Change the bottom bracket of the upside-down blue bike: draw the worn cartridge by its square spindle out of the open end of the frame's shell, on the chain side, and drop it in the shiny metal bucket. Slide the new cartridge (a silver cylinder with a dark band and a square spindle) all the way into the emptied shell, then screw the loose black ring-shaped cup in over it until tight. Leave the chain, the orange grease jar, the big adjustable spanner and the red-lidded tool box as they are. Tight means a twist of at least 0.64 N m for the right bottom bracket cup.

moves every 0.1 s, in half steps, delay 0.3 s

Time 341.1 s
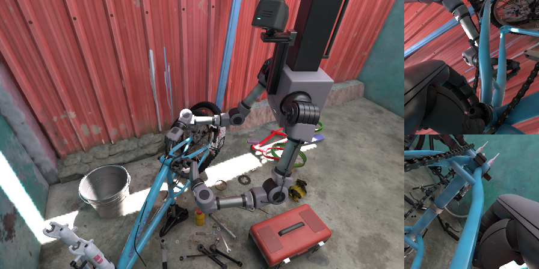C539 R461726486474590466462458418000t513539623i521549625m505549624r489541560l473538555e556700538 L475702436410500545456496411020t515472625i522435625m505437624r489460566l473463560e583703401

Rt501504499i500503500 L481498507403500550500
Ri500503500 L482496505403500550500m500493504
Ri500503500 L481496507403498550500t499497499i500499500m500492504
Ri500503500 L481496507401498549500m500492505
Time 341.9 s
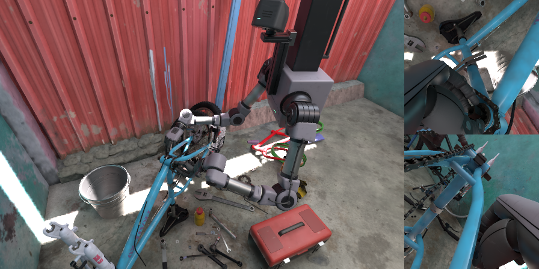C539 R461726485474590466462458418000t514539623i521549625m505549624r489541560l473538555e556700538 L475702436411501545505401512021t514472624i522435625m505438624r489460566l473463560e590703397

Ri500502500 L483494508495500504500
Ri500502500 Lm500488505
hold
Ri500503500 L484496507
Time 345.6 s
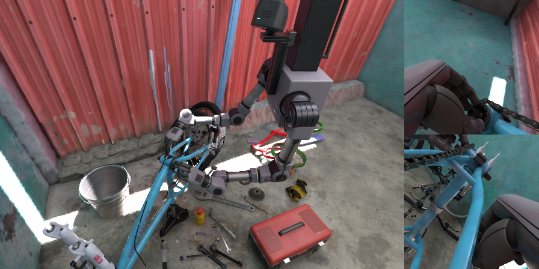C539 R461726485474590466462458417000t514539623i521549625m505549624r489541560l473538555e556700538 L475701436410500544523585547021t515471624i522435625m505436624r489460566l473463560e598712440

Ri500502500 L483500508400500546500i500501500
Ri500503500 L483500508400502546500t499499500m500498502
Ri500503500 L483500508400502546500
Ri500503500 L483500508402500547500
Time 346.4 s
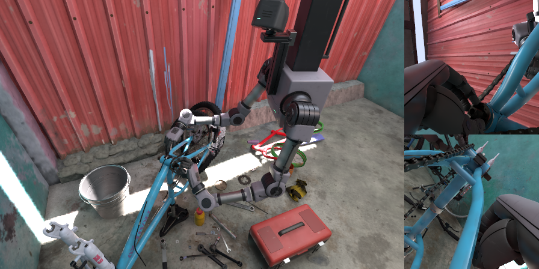C539 R461726485474590466462458418000t514539623i521549625m505549624r489541560l473538555e556700538 L475701436410499544468570436021t515472624i522435625m505437624r489460566l473463560e584708413

Ri500503500 L481500507398500549500t500498500i500501501m500495504
Ri500503500 L480498506398498549500
Ri500503500 L480498506401498549500m500494504
Ri500503500 L480498506404500548500
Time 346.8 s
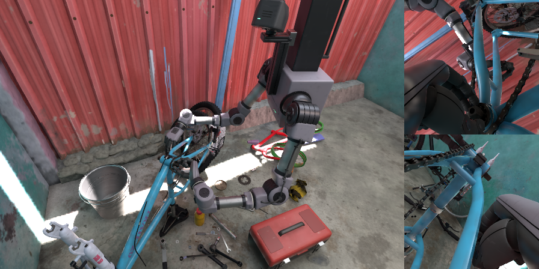C539 R461726485474590466462458418000t514539623i521549625m505549624r489541560l473538555e556700538 L475702437411500545456486412021t515472624i522435625m505437624r489460566l473463560e583702398

Ri500502500 L480496506404500548500i500499500m500493504
Ri500502500 L480496506403498550500t501497499m500492504
L481496507402500552500i500499500
Ri500503500 L480494509403500550500i500499500m500491504
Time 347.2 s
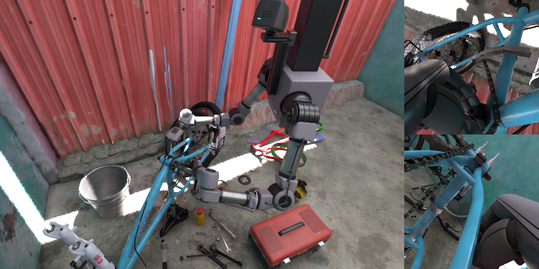C539 R461726485474590466462458418000t514539623i521549625m505549624r489541560l473538555e556700538 L475702437411501545470424442020t515472625i522436626m505438624r489460566l473463560e585700393

Ri500503500 L481494507408498549500t500496500i500499500
Ri500503500 L481494507439498533500m500490505
Rt500503499i500503500 Li500499500
Ri500502500 L481496507495500504500t500497499
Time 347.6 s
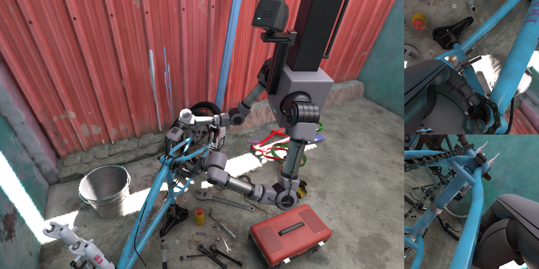C539 R461726485474590466462458418000t514539623i521549625m505549624r489541560l473538555e556700538 L475702436411501545508402519021t515472624i522435626m505437624r489460566l473463560e592704400

Ri500502500 Lt500497499m500490505
Rt501503499i500502500
L483496508
L492496505m500489505
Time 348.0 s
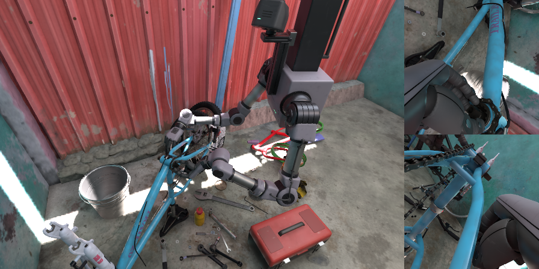C539 R461726485474590466462458418000t513539623i521549625m505549624r489541560l473538555e556700538 L475702436411501545517409538021t515471625i522435625m505437625r489460566l473463560e593706402

L503496499503500502500i500501500
L502498497518498495500
L498500499534498484500t500502500
L498500499559500471500m500503498
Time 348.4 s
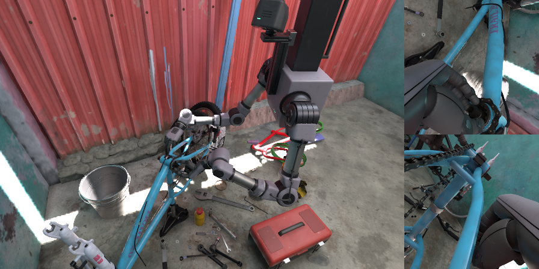C539 R461726486474590466462458417000t514539623i521549625m505549624r489541560l473538555e556700538 L475701436411501545518409537019t515469624i522435625m505434627r489460566l473463560e594705400

L501502498581500461500m500508496
L501500498591500456500i500499500m500508496
L501500498595502454500
Ri500503500 L501500498593502454500
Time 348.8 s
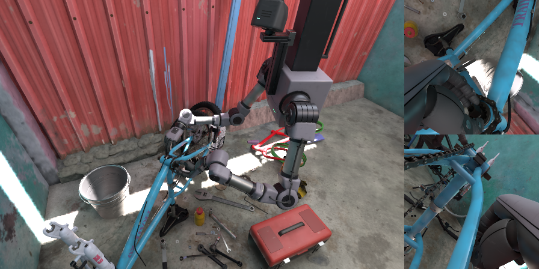C539 R461726486474590466462458417000t514539623i521549625m505549624r489541560l473538555e556701538 L475702436410500544498400496022t515470624i522436625m505431627r489460566l473463560e590701393

Ri500503500 L501500498593500454500
Ri500503500 L502500501594500455500
Ri500503500 L502502501591500456500
Ri500503500 L500502500593498454500
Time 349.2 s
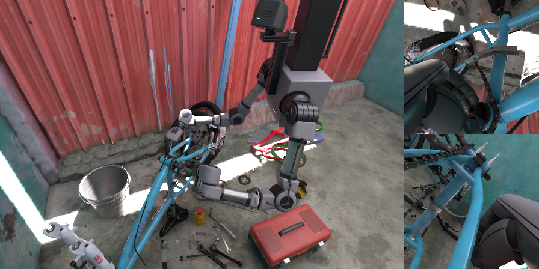C539 R461726486474590466462458417000t513539623i521549625m505549624r489541560l473538555e556701538 L475701436410501544466434433021t515471624i522435625m505435625r489460566l473463560e586700392

Ri500503500 L500502500591498456500
Ri500503500 L502502501594498455500
Ri500503500 L502502501593500454500
Ri500503500 L502502501593500454500
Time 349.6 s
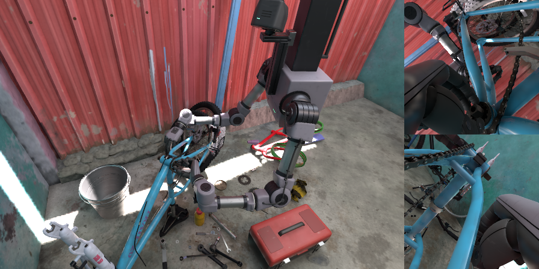C539 R461726486474590466462458417000t514539623i521549625m505549624r489541560l473538555e556701538 L475701436410501544456506411021t515471624i522435625m505435625r489460566l473463560e584704401

Ri500503500 L502502501591498456500
Ri500503500 L502502501594498455500
Ri500503500 L502502501593498454500
Ri500503500 L502502501594498453500
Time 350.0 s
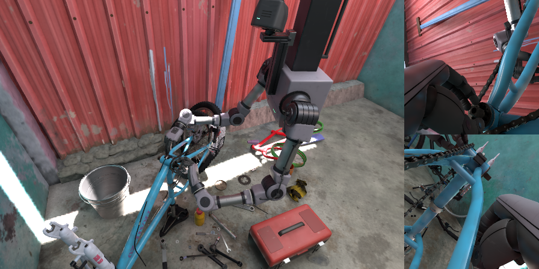C539 R460726486474590466462458417000t514539623i521549625m505549624r489541560l473538555e556701538 L475701436411500545471575441021t515471624i522435625m505435625r489460566l473463560e585708413

Ri500502500 L503502502593498454500
Ri500502500 L503502502593498454500
Ri500502500 L503502502590498455500
L503500502559498471500
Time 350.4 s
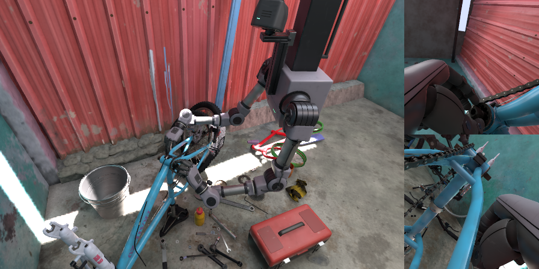C539 R461726486474590466462458417000t514539623i521549625m505549624r489541560l473538555e556701538 L475701436411500545503600505021t515471624i522435625m505435625r489460566l473463560e593712428

L502500501
L496498500
L490498501
Ri500503500 L487500506500500500500
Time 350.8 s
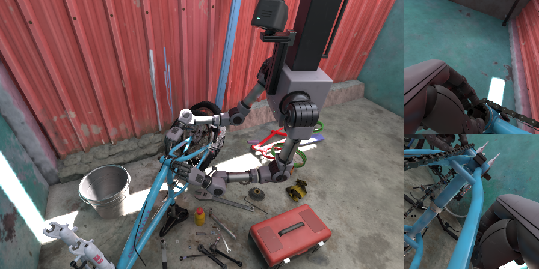C539 R461726486474590466462458417000t514539623i521549625m505549624r489541560l473538555e556701538 L475702436410500545523585547021t515471624i522435625m505435625r489460566l473463560e600712439

Ri500503500 L482500510496500502500
Ri500503500 L482498510462500519500
Ri500503500 L482498510424500538500
Ri500503500 L483500508405500546500t500500501m500500502
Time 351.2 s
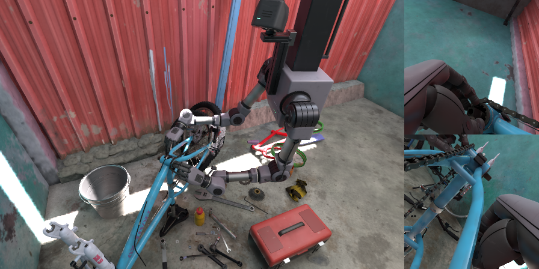C539 R461726486474590466462458417000t513539623i521549625m505549624r489541560l473538555e556700538 L475702436410500544523586546021t515471624i522435625m505435625r489460566l473463560e598712440

Ri500503500 L483500508402500547500
Ri500503500 L483500508399500548500m500499502
Ri500503500 L483500508400502546500t499499500
Ri500503500 L481500507399502548500
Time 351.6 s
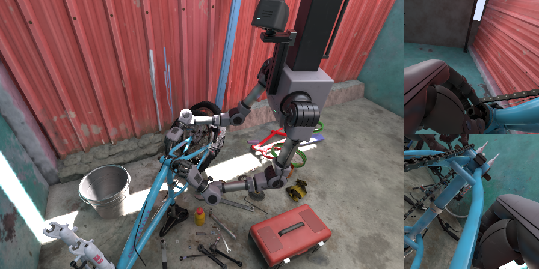C539 R461726486474590466462458418000t513539623i521549625m505549624r489541560l473538555e556700538 L474701436410500544492599485021t516472625i522435625m505436624r489460566l473463560e589711425

Ri500503500 L481500507402500547500m500498503
Ri500503500 L481500507399500548500
Ri500503500 L481500507399500548500
Ri500503500 L481500507402500547500t499499499m500497503
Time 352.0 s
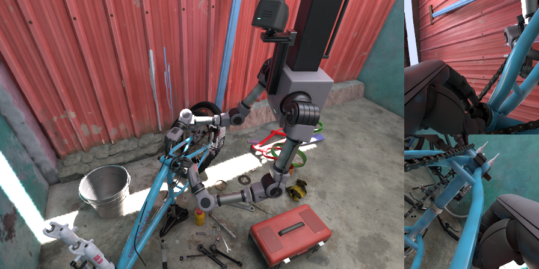C539 R461726486474590466462458418000t513539623i521549625m505549624r489541560l473538555e556700538 L475701436410500544463555425021t516471625i522435625m505436624r489460566l473463560e583707410

Ri500503500 L481500507401500549500
Ri500503500 L480498506398500549500m500496503
Ri500503500 L480498506401500549500t499498500m500495504
Ri500503500 L480498506404498548500
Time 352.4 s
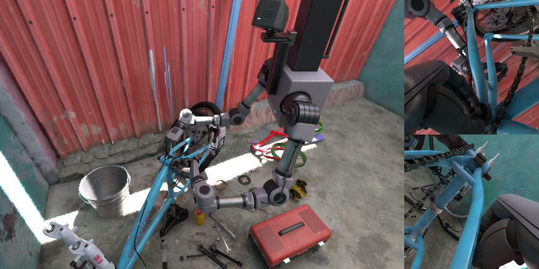C539 R461726486474590466462458418000t513539623i521549625m505549624r489541560l473538555e556700538 L475702437411500545457475413021t515472624i522436625m505437624r489460566l473463560e583702398

Ri500503500 L480496506403498550500t499497500m500494504
Ri500503500 L480496506404500548500
Ri500503500 L481496507403500550500i500499501m500493505
Ri500503500 L481494507403500550500t500496500m500492505
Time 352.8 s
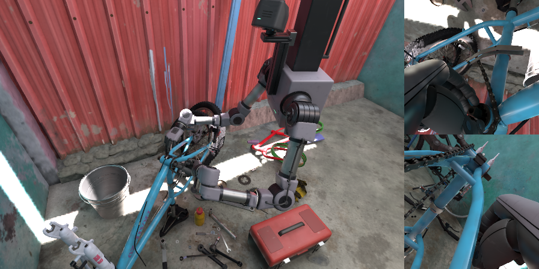C539 R461726486474590466462458418000t513539623i521549625m505549624r489541560l473538555e556700538 L474702437410500544478412457021t515473625i522435625m505438624r489460566l473463560e586700393

Ri500503500 L481494507406500547500t500496499
Ri500503500 L482494510438498532500m500491505
Ri500503500 L482494510
Ri500503500 Li500501499m500490504
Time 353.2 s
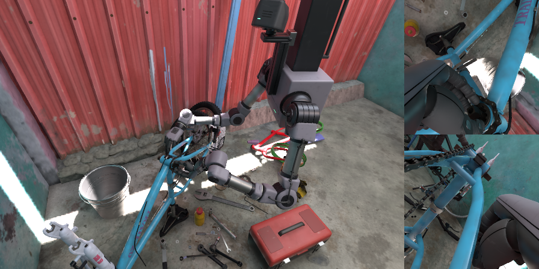C539 R461726486474590466462458418000t513539623i521549625m505549624r489541560l473538555e556700538 L474702436411501545509402520021t514472625i522434626m505437625r489460566l473463560e590703397

Ri500503500 Lt500496499
Ri500503500
Ri500503500 L492496502m500490505
Ri500503500 L501496498m500490505
Ri500502500 L502498497515500495500m500490504
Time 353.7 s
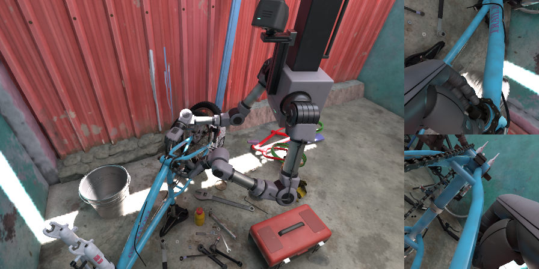C539 R461726486474590466462458418000t514539623i521549625m505549624r489541560l473538555e556700538 L474702436410502544517409537020t515471624i522435625m505437625r489460566l473463560e592706402

Ri500502500 L499500497536500485500t500501500m500491503
Ri500502500 L498500499560500472500t500502501m500496501
Ri500502500 L500502500579500460500t500503501m500506497
Ri500502500 L501500498590500455500m500508496
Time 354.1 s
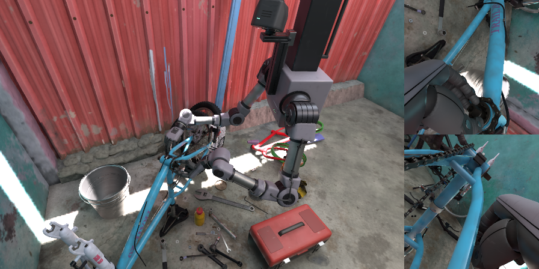C539 R461726486474590466462458417000t514539623i521549625m505549624r489541560l473538555e556701538 L475701436410500544514405529021t515468624i522435625m505429629r489460566l473463560e592704398

Ri500502500 L501500498593500454500m500507497
L501500498595500454500
Ri500503500 L501500498593500454500
Ri500503500 L501500498594500455500
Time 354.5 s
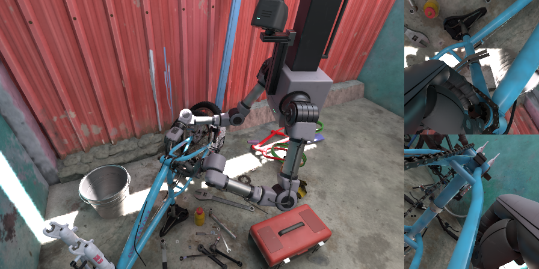C539 R461726486474590466462458417000t514539623i521549625m505549624r489541560l473538555e556701538 L475701436410501544485406470022t515471625i522435625m505433626r489460566l473463560e587699391

Ri500503500 L500502500594500455500
Ri500503500 L502502501594500455500
Ri500503500 L502502501591498456500
Ri500503500 L502502501594498455500
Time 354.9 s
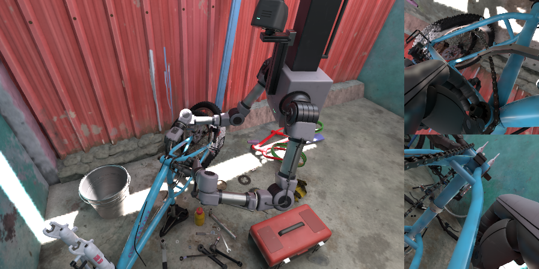C539 R461726486474590466462458417000t514539623i521549625m505549624r489541560l473538555e556701538 L475701436410501544459458419021t515471625i522435625m505435625r489460566l473463560e585701396

Ri500503500 L502502501595500454500
Ri500503500 L502502501593500454500
Ri500502500 L500502500593498454500
Ri500502500 L502502501593498454500
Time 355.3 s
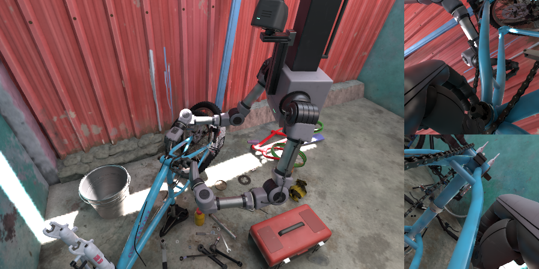C539 R461726486474590466462458417000t514539623i521549625m505549624r489541560l473538555e556701538 L475701436410500545458535416021t515471625i522435625m505435625r489460566l473463560e584706407

L502502504593498454500
Ri500503500 L501502503595498454500
Ri500503500 L502502501593498454500
Ri500503500 L502502501594498453500
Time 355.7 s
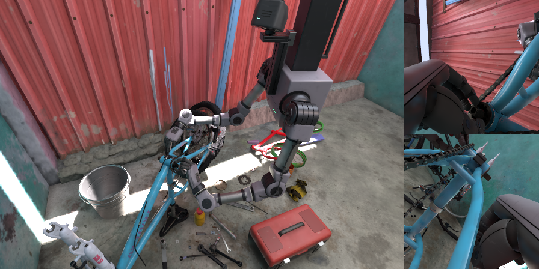C539 R461726486474590466462458417000t514539623i521549625m505549624r489541560l473538555e556701538 L475701436411501545478586454021t515471625i522435625m505435625r489460566l473463560e586709417

Ri500502500 L504500500589498457500
Ri500502500 L504500500559498471500
L502500501521498489500
L494498501
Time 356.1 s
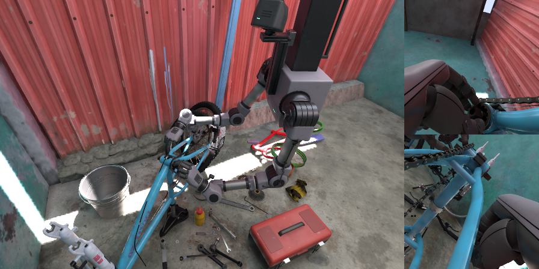C539 R461726486474590466462458417000t514539623i521549625m505549624r489541560l473538555e556701538 L475701436411500545516594531021t515471625i522435625m505435625r489460566l473463560e598712437

L491498504
Ri500503500 L489500507
Ri500503500 L483500508496500502500
Ri500503500 L482500510463500517500m500499501
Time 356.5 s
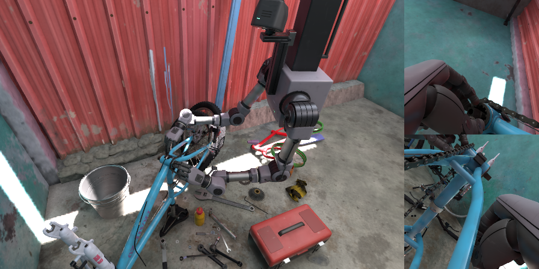C539 R461726486474590466462458417000t513539623i521548625m505549624r489541560l473538555e556701538 L474701436410500544523585547021t515472625i522435625m505436625r489460566l473463560e599712440

Ri500503500 L483500508423500537500t500499500
Ri500503500 L481498507403500545500m500499502
Ri500503500 L483498508402502547500
Ri500503500 L483500508402502547500m500498502
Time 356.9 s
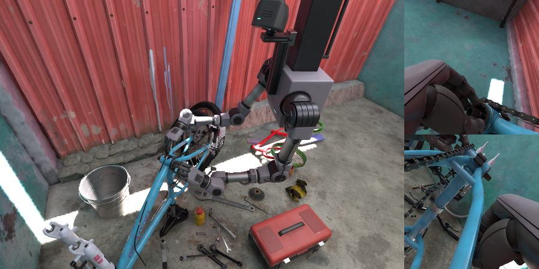C539 R461726486474590466462458417000t513539623i521549625m505549624r489541560l473538555e556700538 L474701436410500544518591538021t515471624i522435625m505436624r489460566l473463560e596712438

Ri500503500 L481500507401502549500m500497503
Ri500503500 L481500507402500547500
Ri500503500 L481500507401500549500
Ri500503500 L481500507402500547500m500496503
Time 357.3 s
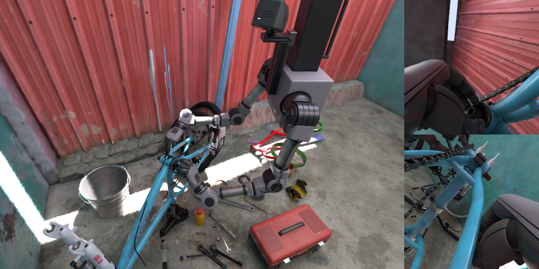C539 R461726485474590466462458418000t513539623i521549625m505549624r489541560l473538555e556700538 L474701436410500544484593466020t516471625i522435625m505437624r489460566l473463560e587710421

Ri500503500 L481500507399500548500t499499499
Ri500503500 L481500507399500548500m500495503
Ri500503500 L481498507401500549500m500495504
Ri500503500 L481498507401500549500t499499500m500494504
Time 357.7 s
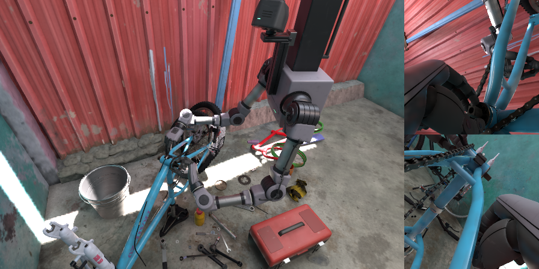C539 R461726485474590466462458418000t513539623i521549625m505549624r489541560l473538555e556700538 L474701437410500544457527414020t515471625i522435625m505437624r489460566l473463560e582705404

Ri500503500 L481498507401498549500i500500501
Ri500503500 L481498507401498549500t499498500m500492505
Ri500503500 L480496506404500548500
Ri500503500 L480496506400500550500t500497500m500491505
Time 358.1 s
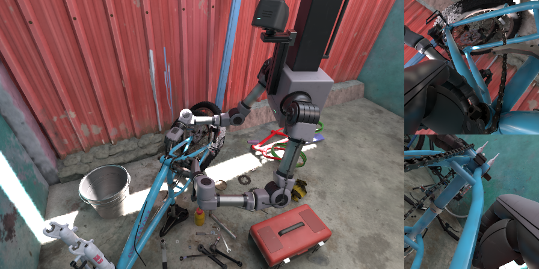C539 R461726485474590466462458418000t513539623i521549625m505549624r489541560l473538555e556700538 L474702437411500545459456420020t515472624i522436625m505438624r489460566l473463560e583702396

Ri500503500 L481496507402500552500m500490505
Ri500503500 L480496509403500550500m500489505
Ri500503500 L480494509406498547500i500498500
Ri500503500 L480494509439498533500t500497499m500488505
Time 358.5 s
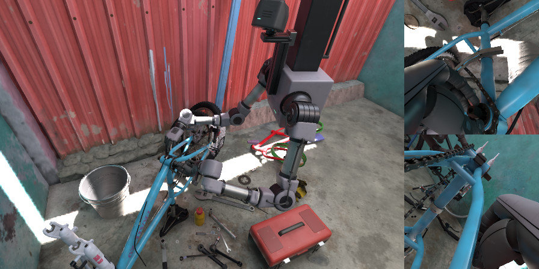C539 R461726485474590466462458418000t513539623i521549625m505549624r489541560l473538555e556700538 L474702437411501545491402484020t514472625i522436626m505438624r489460566l473463560e588701395

Ri500503500 L482494510477498514500m500488505
Ri500502500 L481496507t500498499m500487505
Ri500502500
Lm500487505
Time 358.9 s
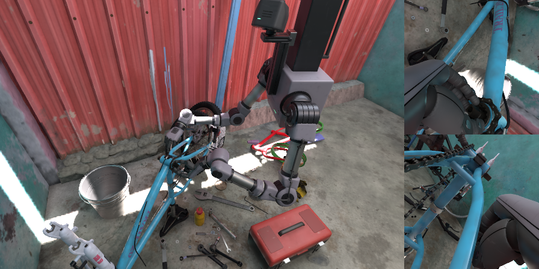C539 R461726486474590466462458418000t514539623i521549625m505549624r489541560l473538555e556700538 L474702436410501544517408535020t515471625i522435626m505438625r489460566l473463560e592706402

Ri500502500 L492496502m500486505
L501496498502500501500t501498500
Ri500502500 L502498497515500495500t500500501m500487505
L501500498533500485500t500501501i500501500
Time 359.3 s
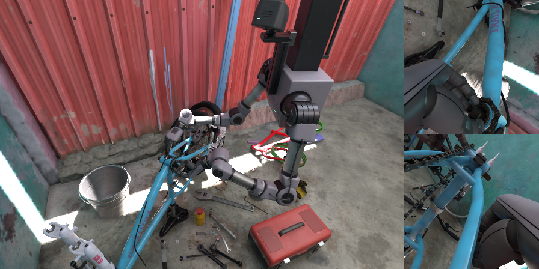C539 R461726486474590466462458417000t514539623i521549625m505549624r489541560l473538555e556700538 L474702436410501544517409537020t515470624i522434626m505436625r489460566l473463560e593706402

L500500500560500472500m500504498
L501502498581500461500t500501500m500510496
L499500497590500455500m500510496
L499500497594500453500m500506498
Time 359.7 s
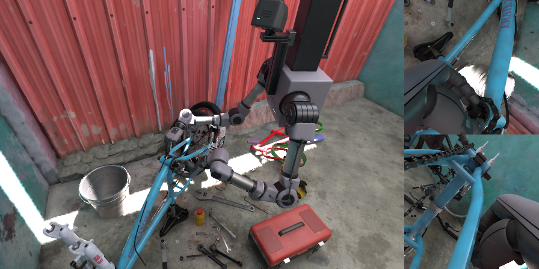C539 R461726486474590466462458417000t514539623i521549625m505549624r489541560l473538555e556701538 L475701437410500544506401512026t515470625i522435626m505425629r489460566l473463560e591703396

L501500498594502455500
Ri500503500 L501500498594500455500m500504499
Ri500503500 L500500500591500456500m500501500
Ri500503500 L502502501591500456500
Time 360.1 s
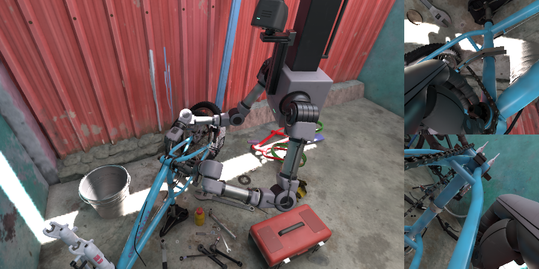C539 R461726486474590466462458417000t514539623i521549625m505549624r489541560l473538555e556701538 L475701436410501544473420446021t515471625i522435626m505434626r489460566l473463560e586700392

Ri500503500 L502502501594500455500
Ri500503500 L502502501594500455500
Ri500503500 L500502500591498456500
Ri500503500 L502502501593498454500
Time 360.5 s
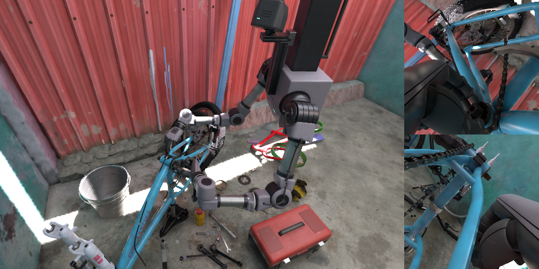C539 R461726486474590466462458417000t514539623i521549625m505549624r489541560l473538555e556701538 L475701436411501545456487411021t515471625i522435626m505435626r489460566l473463560e584703398

Ri500503500 L502502501593500454500
Ri500503500 L502502501590498455500
Ri500502500 L502502501593498454500
L503502502591498456500
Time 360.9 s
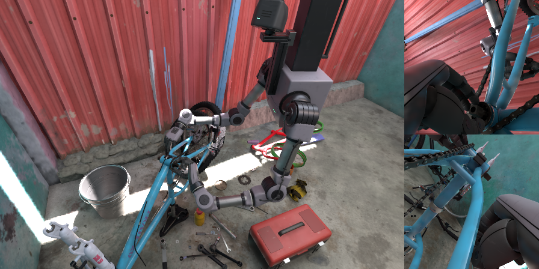C539 R461726486474590466462458417000t514539623i521549625m505549624r489541560l473538555e556701538 L475701436411500545465561429021t515471625i522435626m505435626r489460566l473463560e584707410

L501502503591498456500
Ri500503500 L501502503593498454500
Ri500503500 L503500502593498454500
Ri500503500 L503500502589498457500
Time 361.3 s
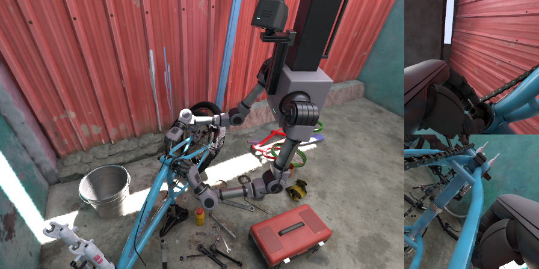C539 R461726486474590466462458417000t514539623i521549625m505549624r489541560l473538555e556701538 L474701436411500545494599488021t515471625i522435626m505435626r489460566l473463560e590711425

Ri500503500 L503500502559498471500
Ri500502500 L502500501
Ri500502500 L496498500
Ri500502500 L490498501500500500500
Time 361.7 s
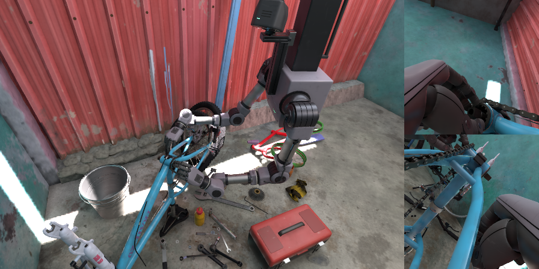C539 R461726486474590466462458417000t514539623i521549625m505549624r489541560l473538555e556701538 L475702436410500545523586546021t515471625i522435626m505435626r489460566l473463560e599712439

Ri500503500 L487500506
Ri500503500 L484500511494500501500
Ri500503500 L482500510461500518500
Ri500503500 L483500508424500538500
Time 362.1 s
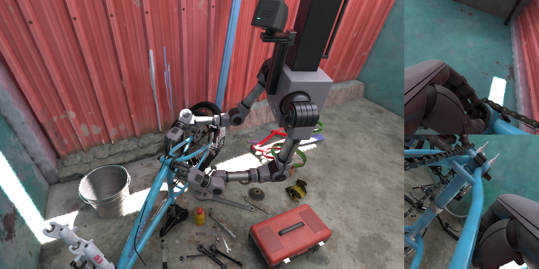C539 R461726486474590466462458417000t513539623i521548625m505549624r489541560l473538555e556701538 L474701436410500544523585547021t515472625i522435626m505436625r489460566l473463560e598712440

Ri500503500 L483500508406500545500m500498502
Ri500503500 L483500508402500547500i500501499
Ri500503500 L483500508399502548500m500497502
Ri500503500 L483500508399502548500
